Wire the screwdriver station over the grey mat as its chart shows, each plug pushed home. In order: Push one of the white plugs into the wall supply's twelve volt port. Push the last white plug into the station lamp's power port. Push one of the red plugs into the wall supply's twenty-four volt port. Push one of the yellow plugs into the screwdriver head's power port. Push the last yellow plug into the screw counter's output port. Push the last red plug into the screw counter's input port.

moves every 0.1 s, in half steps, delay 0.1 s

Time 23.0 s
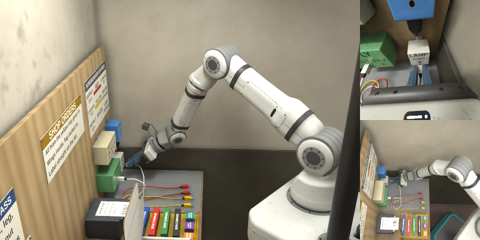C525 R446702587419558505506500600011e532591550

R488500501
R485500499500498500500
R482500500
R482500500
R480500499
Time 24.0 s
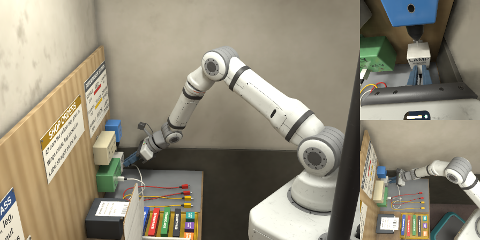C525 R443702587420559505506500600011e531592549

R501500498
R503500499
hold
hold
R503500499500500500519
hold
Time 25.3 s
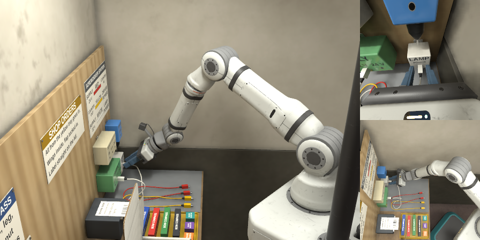C525 R443702587419558505506499600030e531592550

R530474497498502499500
R544462493493512492500
R551460487487524485500
R548466484483534480500
R546474483482540478500
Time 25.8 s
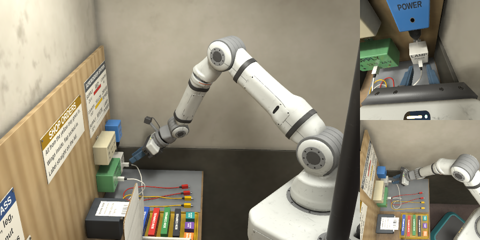C525 R453694585424565511518505598034e537578544

R539482484482542478500
R534486485481544480500
R532490489483546480500
R529494490486546480500
R526494488487546480500
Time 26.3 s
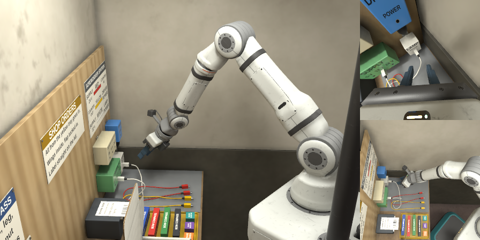C525 R463690581446580525558514580034e540568533

R525496490490546484500
R525496490494548486500
R525498490495550487500
R524498492497550487500
R524500492497550487500
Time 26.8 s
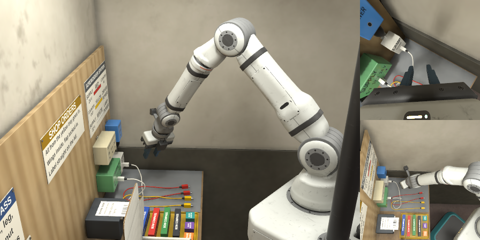C525 R470689579472589537589509545034e538566526

R524500492499550488500
R522500491501550489500
R522500491503550490500
R522502491503550490500
R522502491503550490500
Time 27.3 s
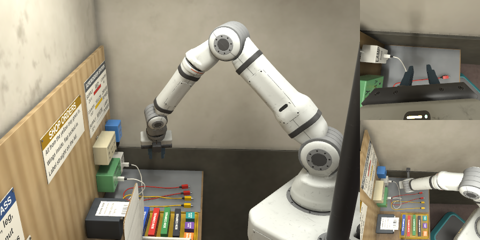C525 R477689576501590544600500500034e533569523

R520502490504550491500
R522502491506550492500
R522504491509550491500
R522504491509548491500
R523506489509548491500
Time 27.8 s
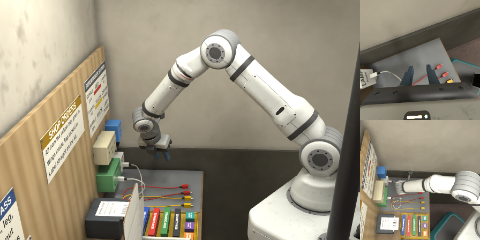C525 R482690574528586542588493454034e526576523

R523508489510550489500
R523508489512548488500
R526510488512548488500
R529510487513548486500
R530514488514546485500
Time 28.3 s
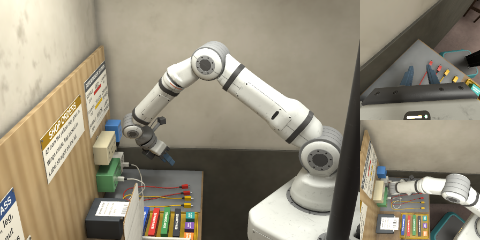C525 R489693571554578531557493418034e520585526

R533520487515544483500
R536524486516542481500
R536526486514536480500
R528524489509526487500
R518520495504516491500
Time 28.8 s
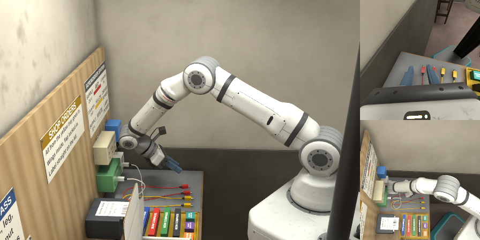C525 R498699567575564516522499403034e515597530

R512512499
R504506500501502498500
hold
hold
hold
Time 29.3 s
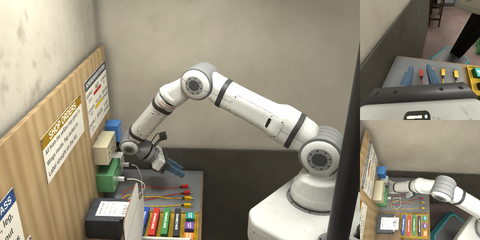C525 R500701567577562513517500401034e514600531

R507522499500502500489
R512544499
R511556501500502500500
R508554502
R506542501500502500500
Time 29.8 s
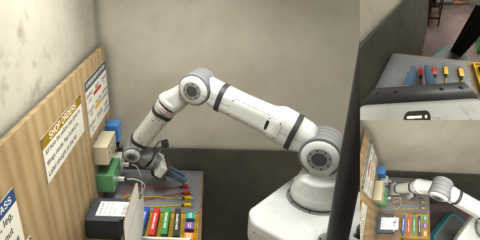C525 R502712567578562512516500401023e513606533

R503528499
R501514498
hold
hold
hold
R500498500499500502477
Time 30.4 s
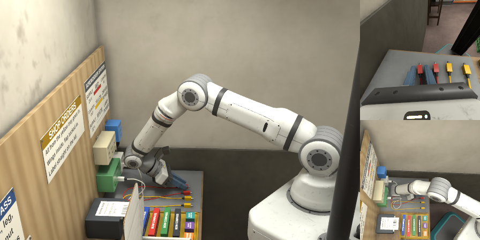C525 R502716567578562512515500401023e512609533

hold
R502500501
hold
hold
hold
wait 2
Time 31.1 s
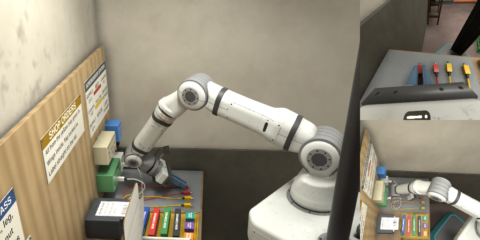C525 R502716567577563511515500401011e512609534

R496476498505502504500
R493454496510506512500
R486446493516514526500
R481454493521522535500
R478464494519530538500
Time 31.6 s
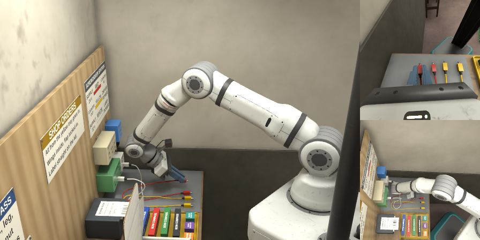C525 R500706566567573512504513401011e517595531

R478474494515534537500
R478480494512538535500
R480484495508540533500
R480486495505542531500
R482488496502544528500
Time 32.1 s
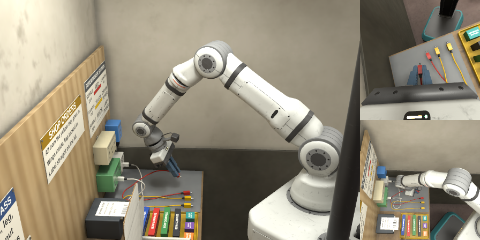C525 R494700564543590501464518408011e526581532

R482490496498546526500
R482492496497546525500
R482492496494546522500
R483494494493548519500
R484494497491548518500
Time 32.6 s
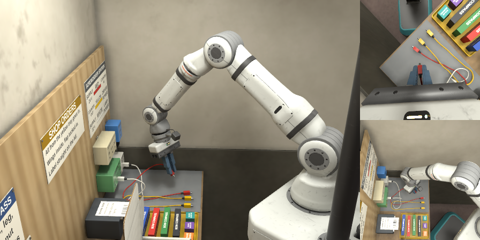C525 R489698563519597484426503433011e533576536

R484494497489548517500
R484496497486548515500
R484496497486548515500
R483494498484548514500
R483494498485548513500
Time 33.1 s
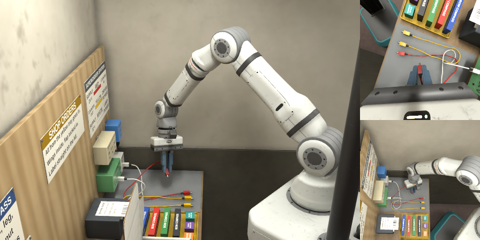C525 R485697562494595469405485474011e538574540

R483496498483548512500
R483496498481548511500
R483496498481548511500
R483496498481548511500
R481496497480548508500
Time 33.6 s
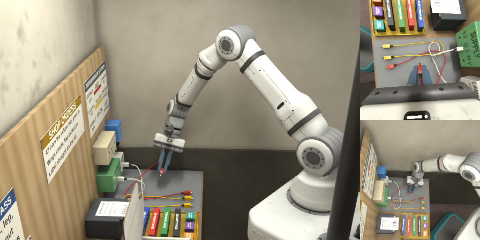C525 R480696562468587462406475521011e542574544

R483498498480548508500
R482498500480548508500
R482498500480548508500
R480498499479548507500
R479498501479548507500
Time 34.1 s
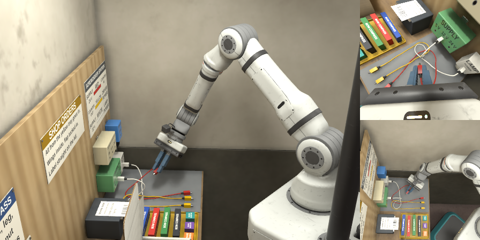C525 R475696561446577466427477565011e544574545

R478498500481548506500
R476500499481548506500
R473500500481548506500
R470500501481548506500
R466502501483550507500
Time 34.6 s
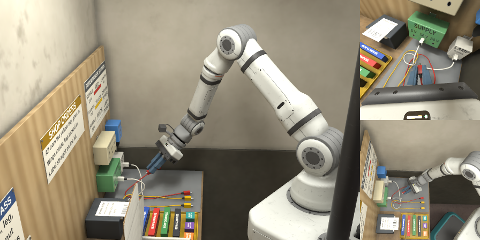C525 R468696562429568481465489593011e542574543

R461504503486550506500
R449504504486548506500
R443506503488542507500
R447506503493528505500
R461502503498514504500
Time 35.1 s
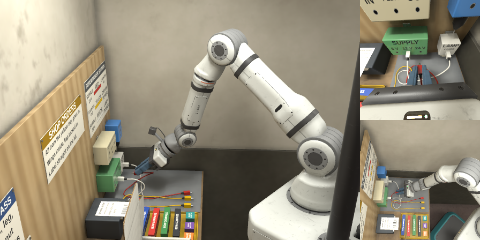C525 R454697562422563503504500600011e533577537

R479498503
R491498500
hold
R500500500
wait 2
R493500501499504502500
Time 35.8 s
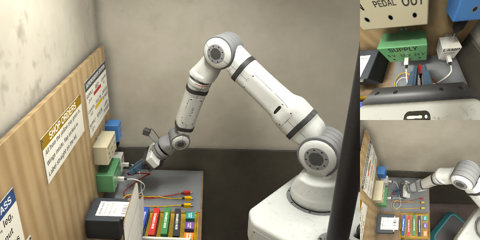C525 R451697563422562504506500600011e532578537

R486502502
R481502502
R479500503502502501500
R481498502
R485498499
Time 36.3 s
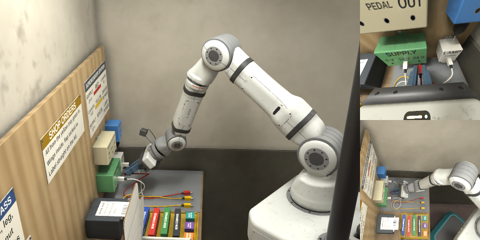C525 R447698563421561507508500600011e530580536

R487498500
R484498501
R481498502
R479500501
R475500501
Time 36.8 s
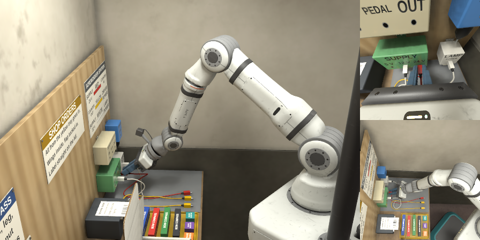C525 R445698563422562507508500600011e529580535

R474500503
hold
R479500501
R488500501
R497500501
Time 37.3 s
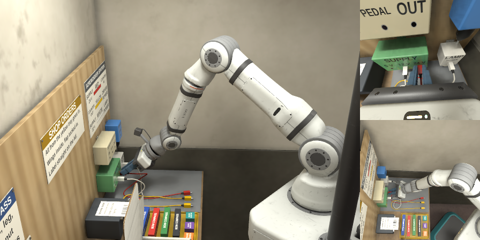C525 R444697563422563507508500600011e529580535

R500500500
R502500501
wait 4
R504498502
hold
hold
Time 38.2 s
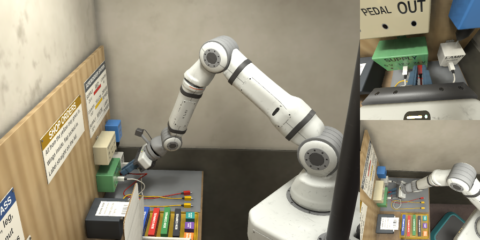C525 R444698563421561506508500600011e529581535

R504498502500500500519
hold
hold
hold
hold
hold
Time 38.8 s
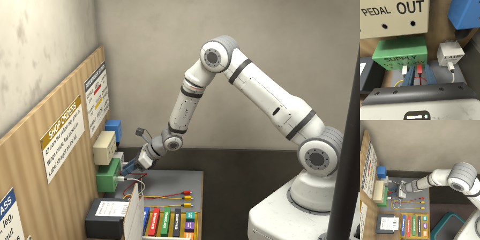C525 R445697563421561506508500600030e529580536

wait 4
R499500497
hold
hold
hold
R513486500500500500504
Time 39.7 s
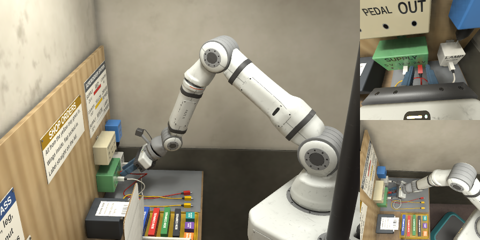C525 R444697563421561506508500600030e529580535

R532472498500498500500
R557464492501484498500
R571466486504468495500
R569472487507458495500
R560480487509452495500
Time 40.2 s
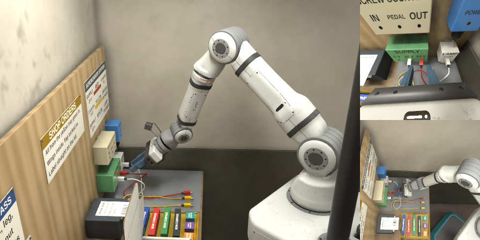C525 R457690561422563496492497600034e540571538

R548488488512448495500
R541492489513448495500
R534494490515448496500
R530494493516450495500
R528496494516450495500
